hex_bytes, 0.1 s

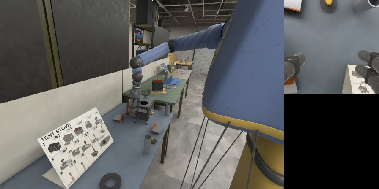R -32 478 947, -2 100 -7, -33 -8 -94, 95, tips 0 -60 177, 15 58 178, -15 58 178. Base. Camera 721, 2 34 94, 100 -5 0

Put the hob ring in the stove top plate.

82094986C81780380A5FB800800800800800800800800800800800800
